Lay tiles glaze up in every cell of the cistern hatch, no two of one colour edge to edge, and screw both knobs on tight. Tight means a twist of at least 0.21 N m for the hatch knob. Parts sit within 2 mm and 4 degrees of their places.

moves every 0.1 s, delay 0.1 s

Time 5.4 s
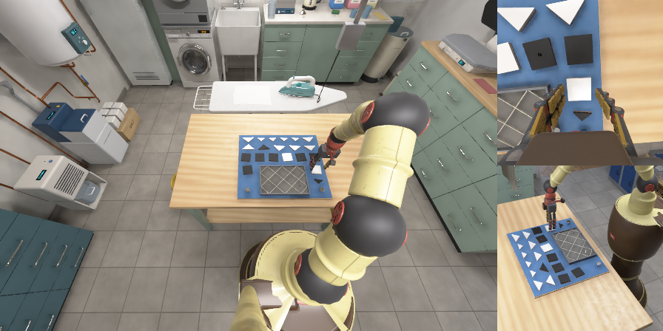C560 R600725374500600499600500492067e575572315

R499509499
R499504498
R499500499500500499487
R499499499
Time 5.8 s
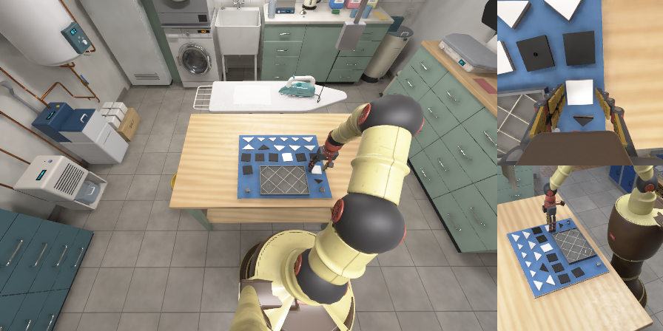C560 R600728374500600499600500492067e575574316

hold
hold
hold
hold
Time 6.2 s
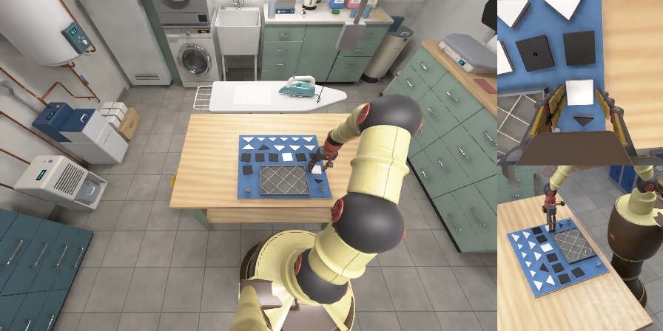C560 R600728374501600499600499492061e575574316

hold
hold
hold
R499498499501500500495
R499493499
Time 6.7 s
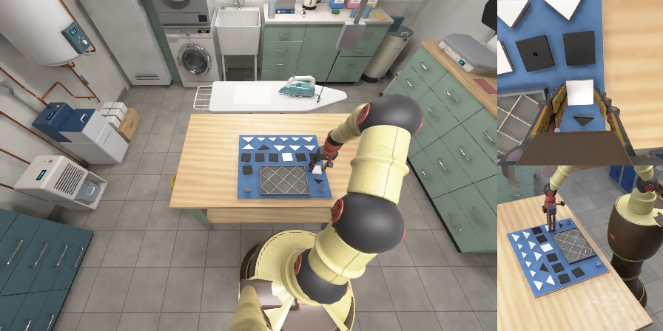C560 R600728374501600500600499492057e575574316

R499482499
R494473496500503500500
R485470492500507500500
R470477486500514500500
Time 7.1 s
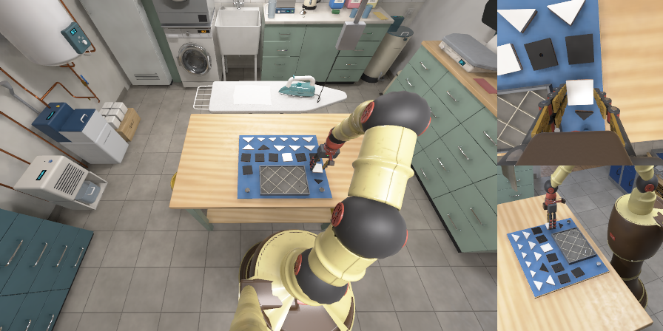C560 R598719373501600500599499487057e572567311

R454487480499523501500
R444496476499528501500
R442499475500529501500
R445501476500527501500
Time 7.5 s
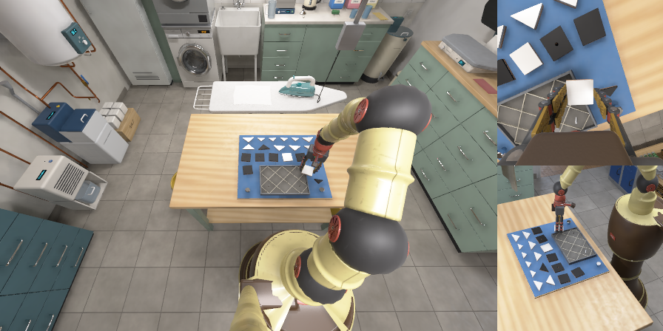C560 R577716365501600500588499452057e561561305

R451504477500525501500
R463506482500520501500
R477508489500513501500
R489507495500506501500
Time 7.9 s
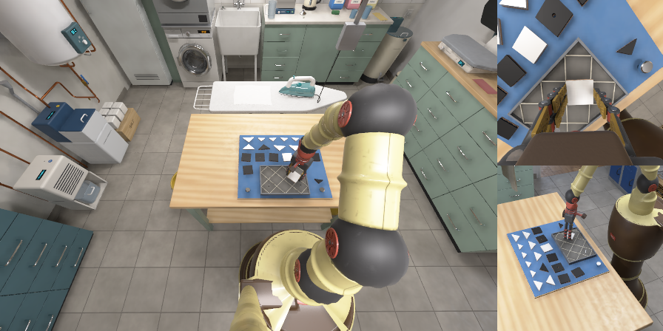C560 R562719358502600500571499429057e554560304

R496503498
hold
R501498498500500501500
hold
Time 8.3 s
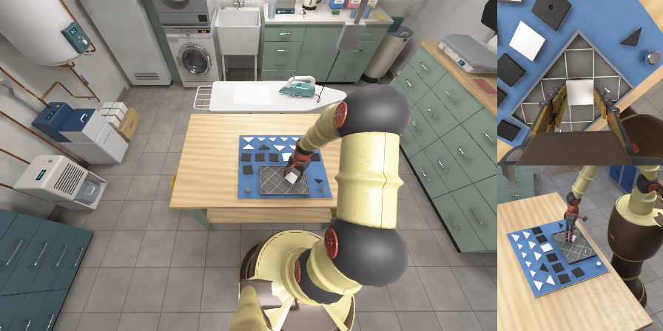C560 R560720357501600500570499428057e553560304

hold
hold
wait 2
R501499499
R502499499
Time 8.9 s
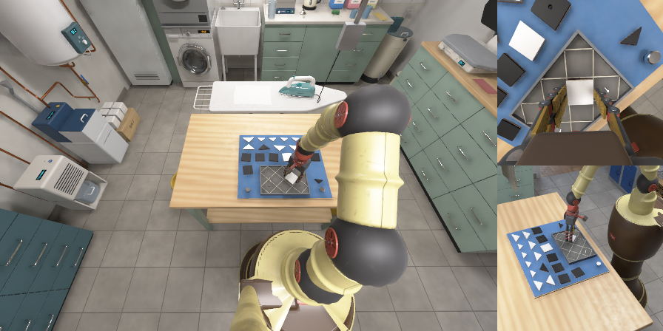C560 R560720357500600500570500428057e553560304

hold
hold
R500498499
hold
R500502499500500503500
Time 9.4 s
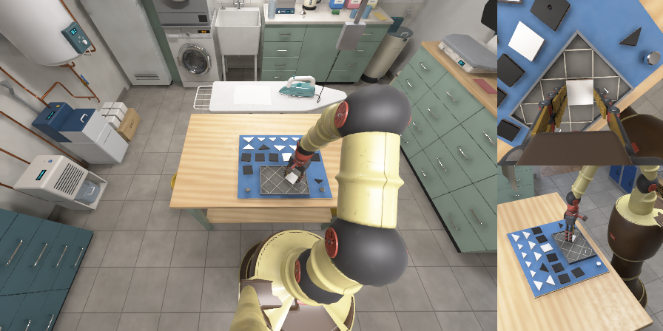C560 R561720357500600500570500428057e553560305

R501505499500500506500
R501505499
R502503500
R502501499
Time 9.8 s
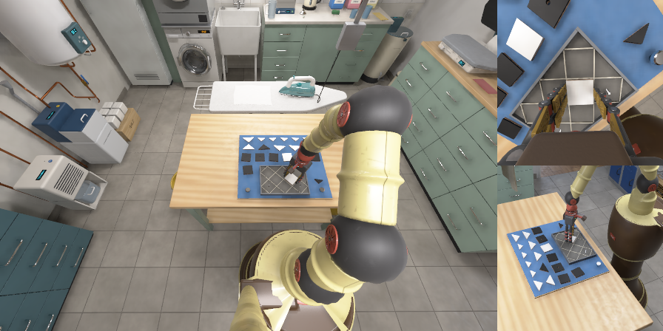C560 R560723357495600500570503428057e555562306

R503500499
R502500499500500497500
R500501499501500494500
R500501500501500495500
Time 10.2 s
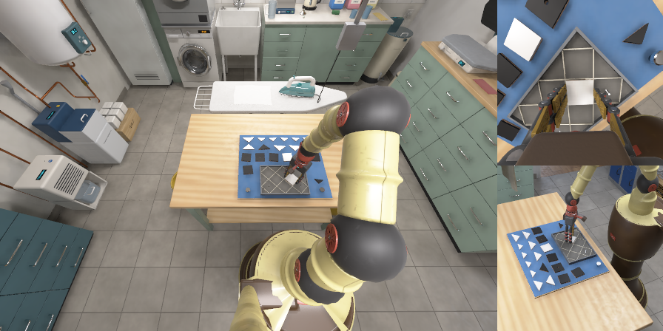C560 R561724357499600500570501428057e555562307

hold
hold
R502499499500500500514
R502499499500500499506
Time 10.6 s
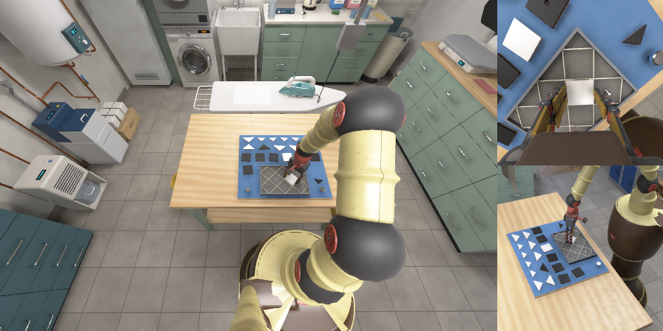C560 R561724357500600500570500428057e554562307

hold
R501498500
hold
hold
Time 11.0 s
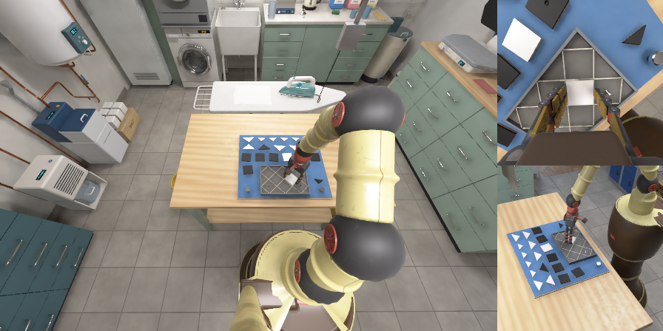C560 R561724358501600500570499428063e554562307

R501497498
R500490498
R500482500500501500504
R500480508500505500500
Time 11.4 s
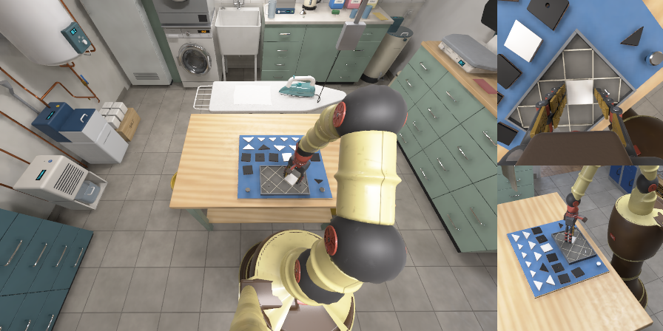C560 R561720358501600500569499428063e553560305

R500484519500510501500
R500491536500518501500
R500496550500524500500
R500498556500528500500
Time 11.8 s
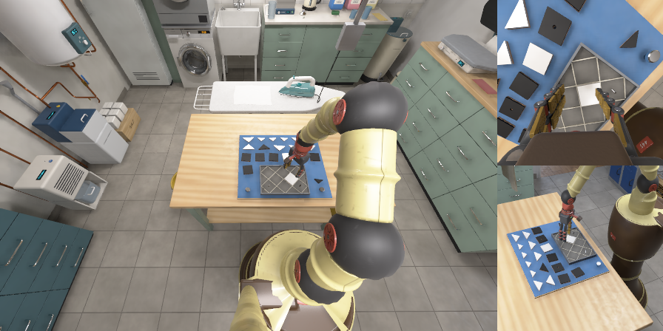C560 R561716372501600500551499414067e553562310

R500499555500528500500
R499501549501525500500
R499504541501521500500
R500507528501515500500
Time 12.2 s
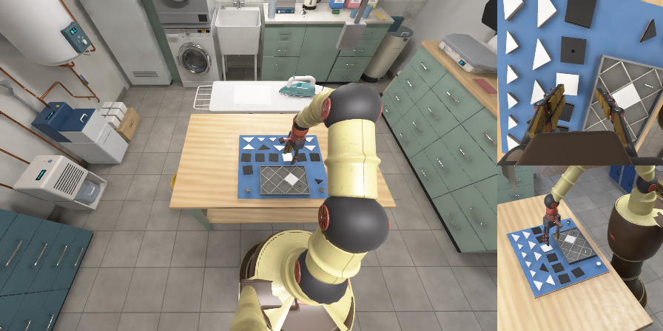C560 R561718392501600498516498401067e553571321

R501508516502509500500
R501506506
hold
hold
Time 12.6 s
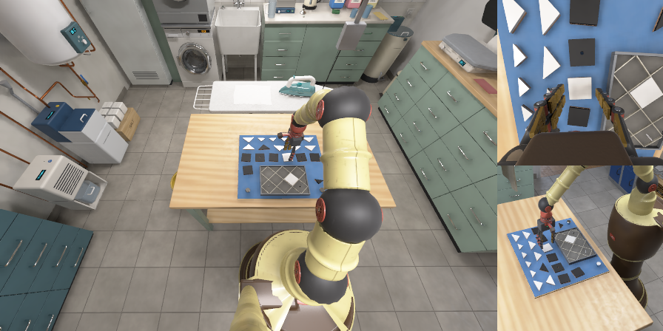C560 R561721397501600499508499400067e553575324

hold
R500506499
R500513499500500501500
R500516498
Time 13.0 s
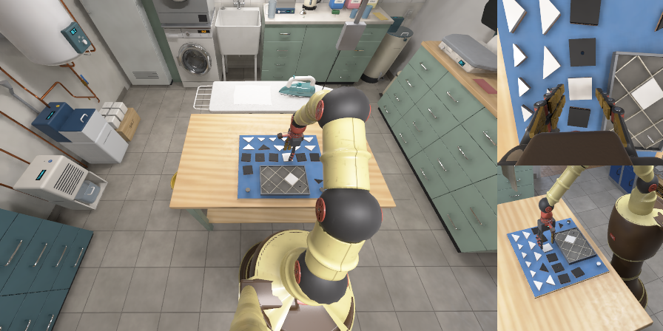C560 R561724397500600500508500400067e554576325

R501512499500500500500
R500506499
R500502498500500500487
hold
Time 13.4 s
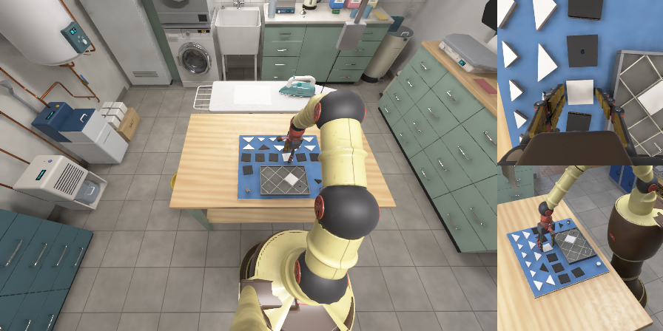C560 R561727396500600499508499400067e554579327

hold
hold
hold
hold
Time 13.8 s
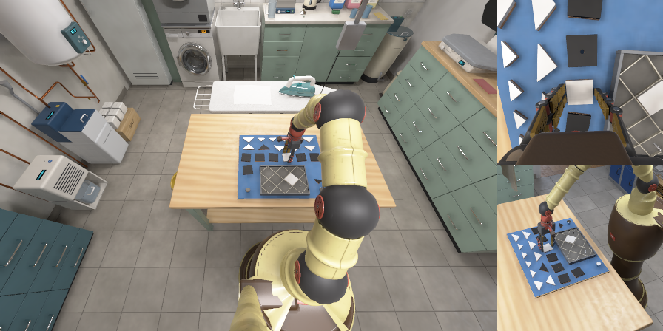C560 R561728396500600499508499400058e554579327

hold
hold
R500497499500500500495
R500488499
R500477498501499500500
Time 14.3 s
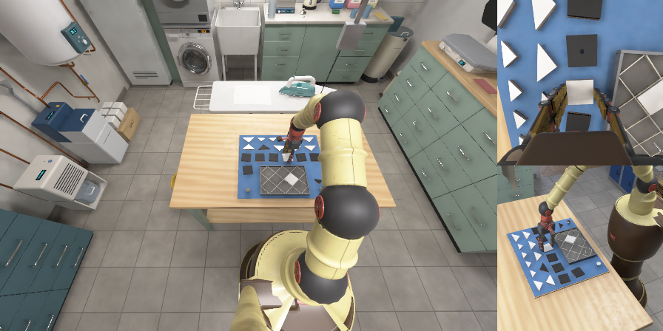C560 R561726396500600499508499400057e554578326

R496471490501495500500
R489472477500490500500
R480482461499482500500
R473492450499476500500
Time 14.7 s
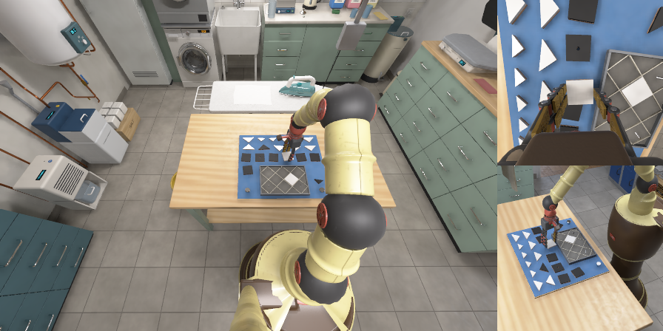C560 R556716388500600500523500403057e551568317

R470499443499473500500
R470499443499472500500
R473502447499474500500
R477505455499478501500
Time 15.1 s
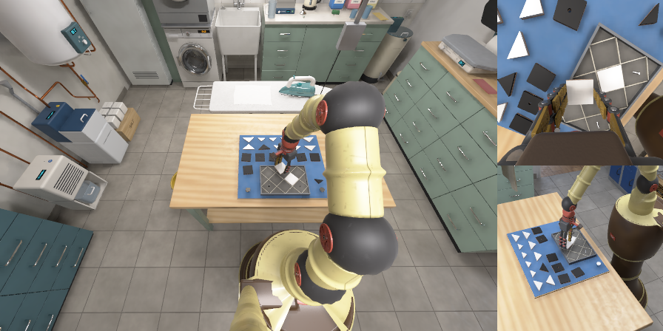C560 R544717366501600501558500418057e544560306

R485508469499485501500
R492508482499491501500
R497505493
hold
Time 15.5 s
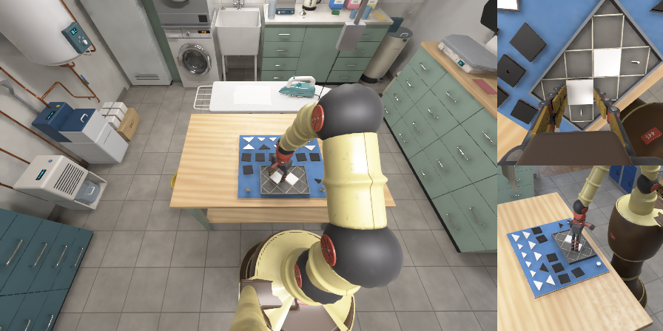C560 R539720358500600500570500428057e542560305

hold
hold
hold
R501502499500500503500
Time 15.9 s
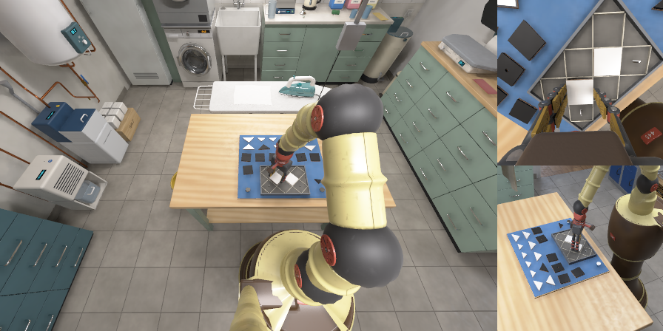C560 R539720357500600500570500428057e542560304

R501505499501500505500
R502506499501500504500
R502503499
R503501499
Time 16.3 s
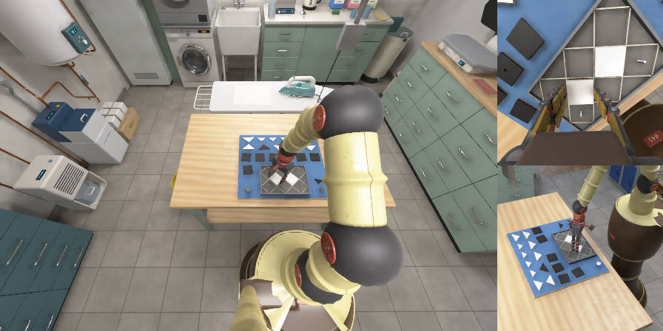C560 R539723357495600500570503428057e544561306

R503500499
R502500499500500497500
R500501499500500494500
R500501499500500495500
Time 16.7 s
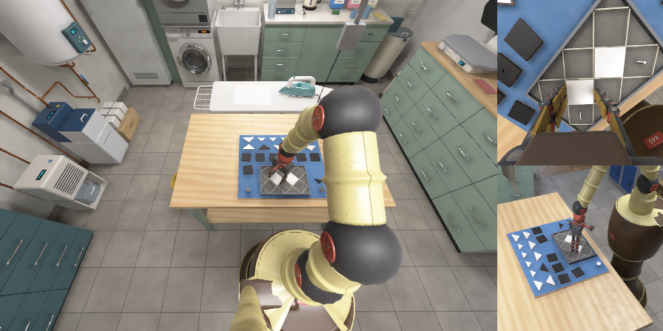C560 R540723358500600500570500428057e543562307

hold
R502498499
hold
R501498499500500499515
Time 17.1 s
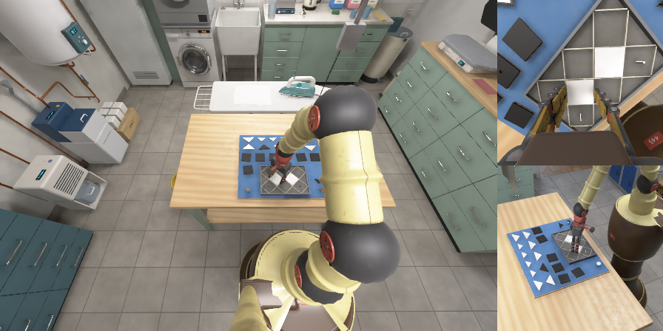C560 R539724357501600500570500428057e542562307

R501498499500500499506
hold
hold
hold
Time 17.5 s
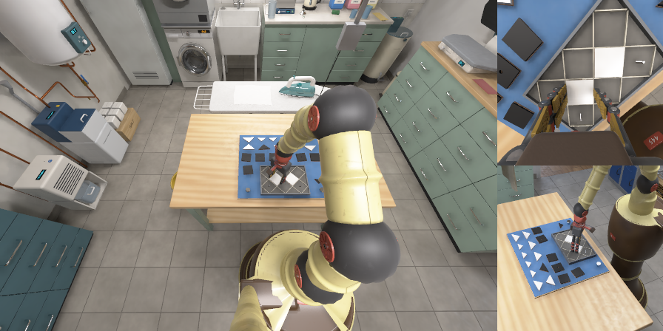C560 R539724358502600500570499428062e542562307

hold
R501497499
R501490499
R500483500500501500504
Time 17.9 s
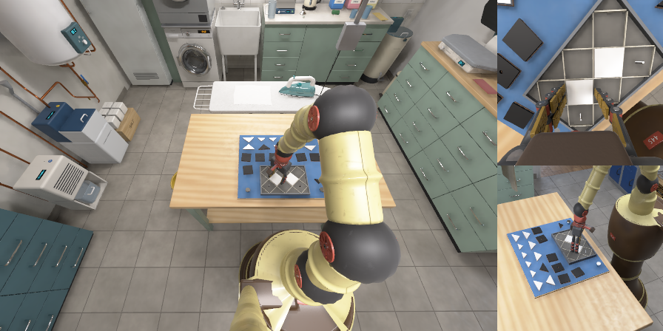C560 R539722357502600500570499428063e542561306

R496481508500505501500
R490484519500511501500
R481490536500521500500
R473496550500528500500
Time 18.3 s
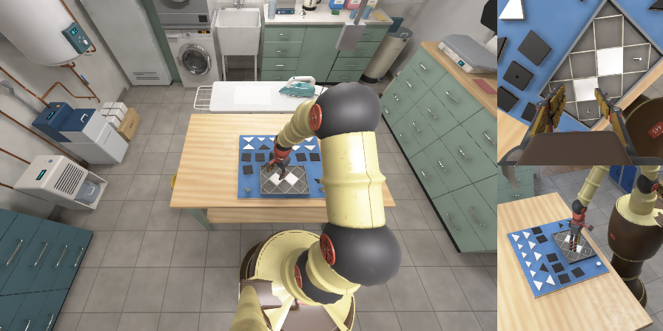C560 R535716366501600500557499418064e539560307

R469499557500532501500
R470499555500532501500
R474500549501529501500
R478503541501524501500
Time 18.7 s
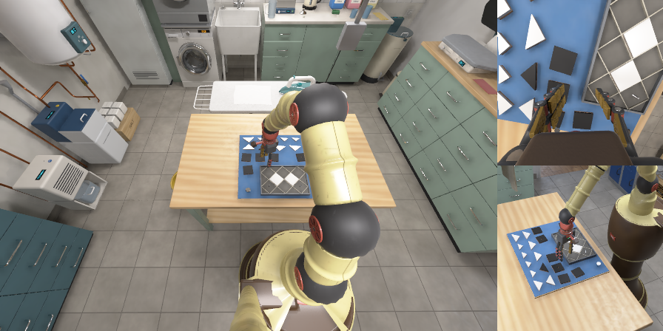C560 R523717388501600499516498401067e534569318

R485507528501517501500
R491509516502510501500
R497506506502504501500
hold
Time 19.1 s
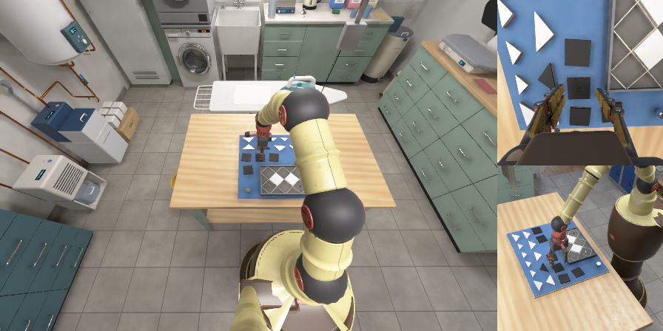C560 R519721397501600499499499400067e532576324

hold
hold
R500506500500500500500
R500513500
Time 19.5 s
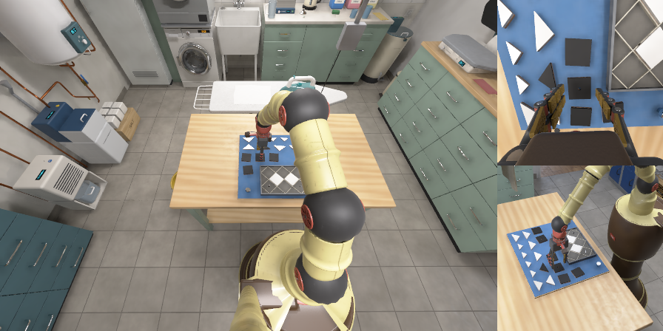C560 R519722397500600500499500400067e531576325

R500515499
R501511499
R502506498
R502502498500500500487
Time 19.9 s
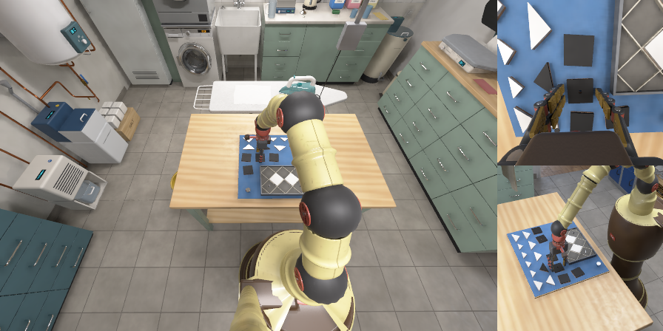C560 R519727397501600499499499400067e531580327

hold
hold
hold
hold
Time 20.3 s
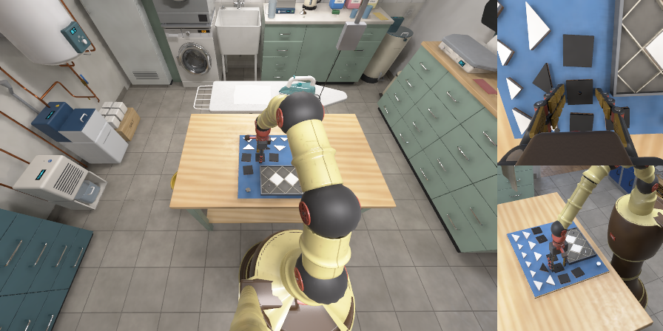C560 R519727397501600499499499400063e531580327

hold
hold
hold
R501497499501500500495
R501488499
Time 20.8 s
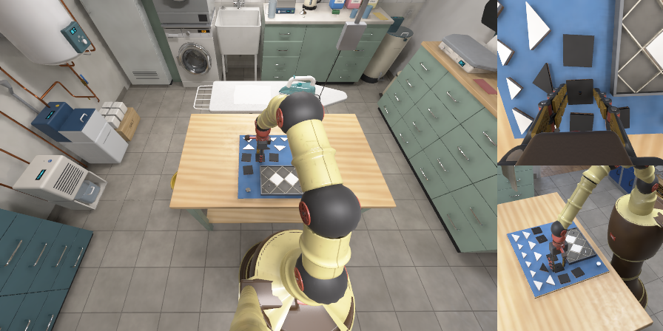C560 R519727397501600499499499400058e531580327

R501477497
R502470490500496500500
R505472478499491500500
R509481462499484500500
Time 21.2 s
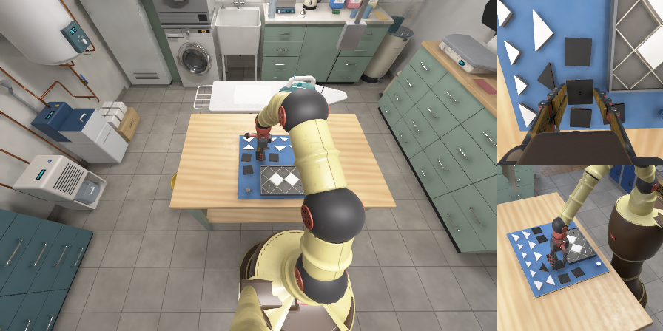C560 R519719394501600500502500400058e532572320

R512492450499479500500
R513499443499476500500
R512499443499475500500
R512499444499475500500
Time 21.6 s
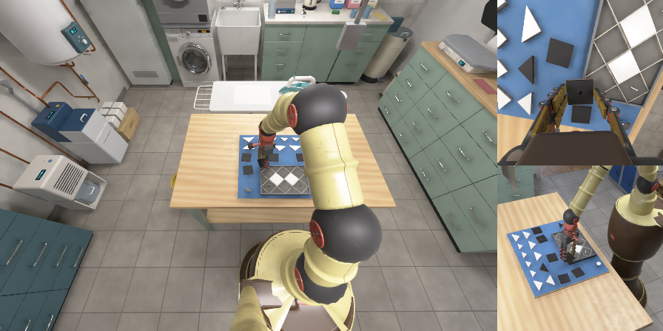C560 R523716375501600500533500405057e534562309

R512499445499476500500
R512501449499478500500
R510502456499481500500
R507502470499487500500
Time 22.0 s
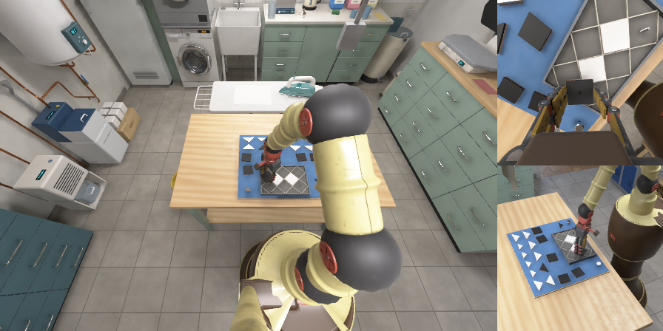C560 R527717353500600500562500422057e536557299

R504502482499492500500
R502501492
hold
hold
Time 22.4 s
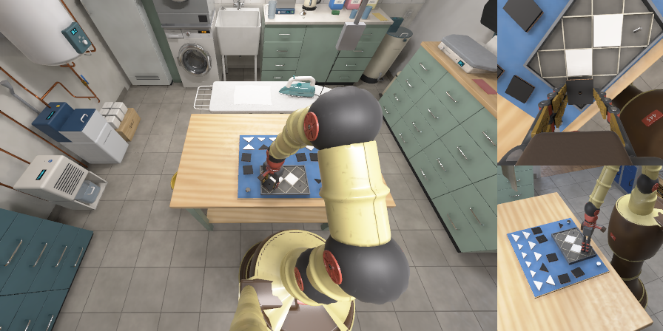C560 R528718347500600499570499428057e537556298

hold
hold
hold
R502498499
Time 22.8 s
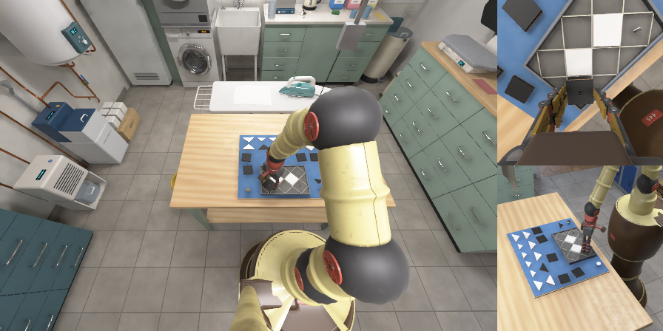C560 R528718347500600499570499428057e537556298

hold
hold
hold
R501503499501500499500
R501507500502500499500
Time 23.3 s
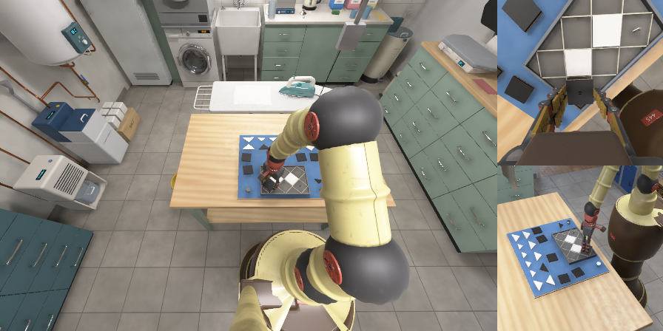C560 R528718347500600499570499428057e536556298

R501509499504500499500
R501507499506500500500
R501505498505499500500
R501502498
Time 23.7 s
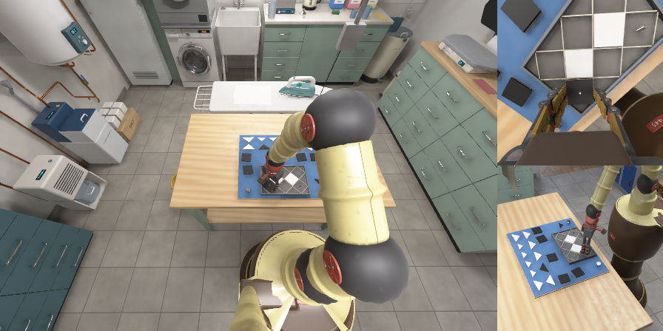C560 R528722347501600505570503428057e536558298

R501501498501500500500
R501500497
R502500497498500502500
R502500498497500504500
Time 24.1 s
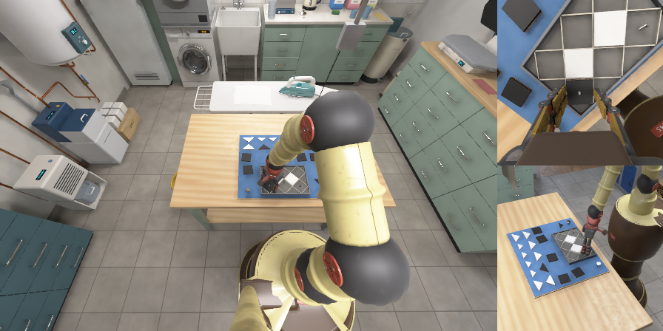C560 R528723346501600507570504429057e536558298

hold
R502499498
hold
hold
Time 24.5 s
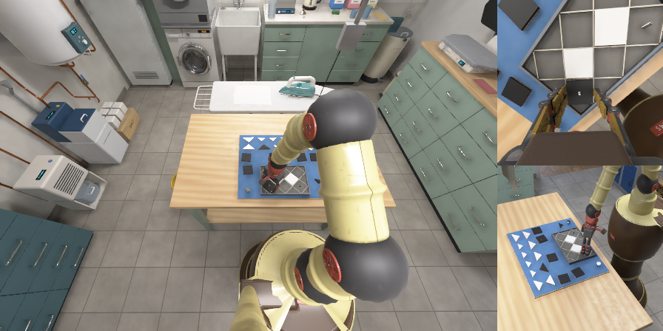C560 R529723346498600504570505428057e537558299

R502499498499500500515
R502499498499500500505
hold
hold
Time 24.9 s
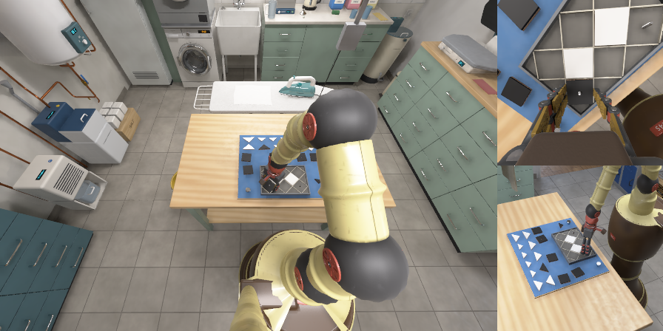C560 R529723346498600504570504428060e537559300

hold
hold
R500494499
R500486499
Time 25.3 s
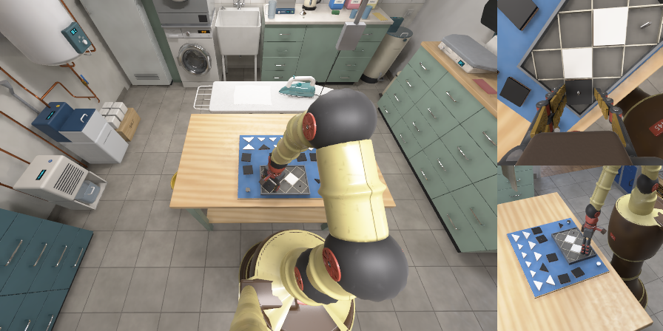C560 R529723346498600503570504428063e537558299

R497481503500497500504
R491482509500491500500
R480488520499481499500
R468494531498472499500
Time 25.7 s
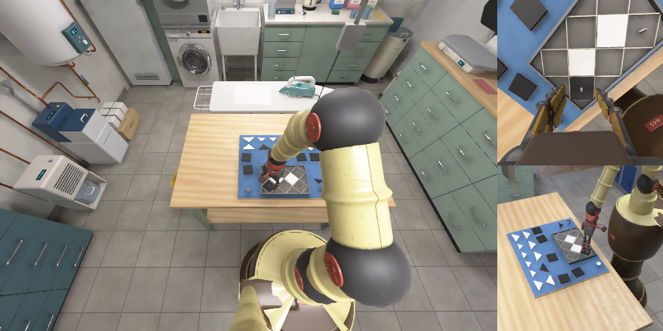C560 R526717349498600503576504435063e535556298

R460497539498465499500
R458499541499463499500
R460500538500465499500
R465502532500469499500
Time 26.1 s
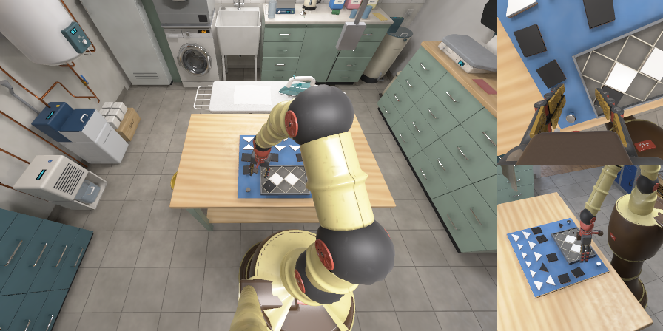C560 R510717365500600500598500478067e527562307

R474505524500476500500
R484508516501485500500
R493508508501492501500
hold
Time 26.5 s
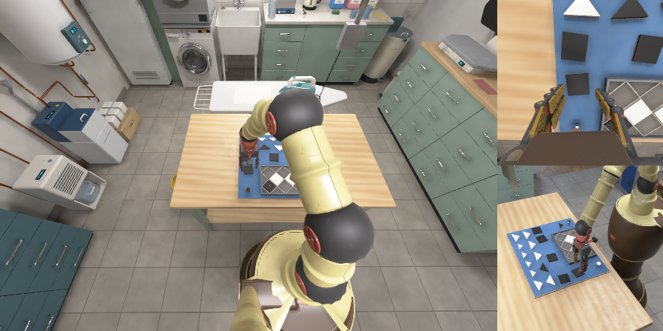C560 R500720375501600499600499509067e522568313

R501499499
hold
hold
R501506499
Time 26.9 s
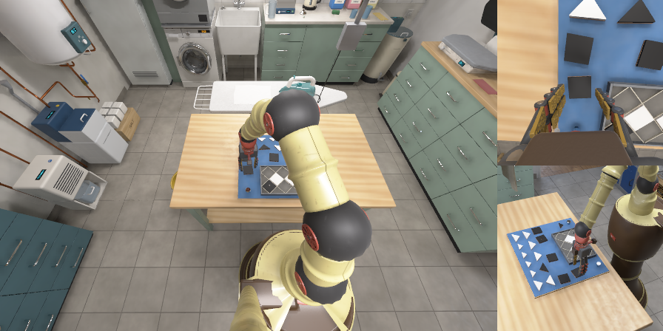C560 R500720375500600500599500510067e522568313

R501513499
R501516498
R500511499
R500506499
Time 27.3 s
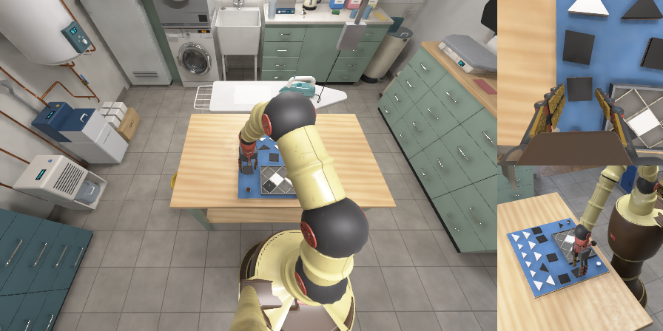C560 R500726375501600499599500510067e521572316

R501502499501500500487
hold
hold
hold
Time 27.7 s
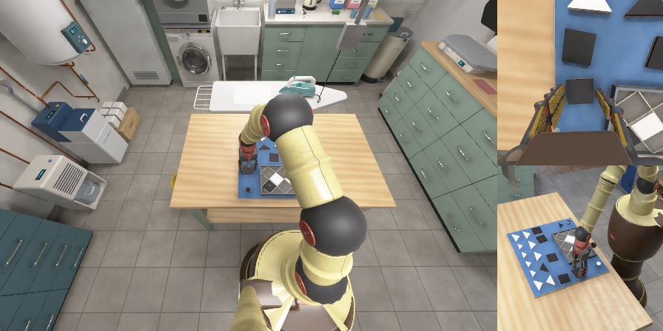C560 R500727375501600500599499510067e520573316

hold
hold
R501497499
R501488499
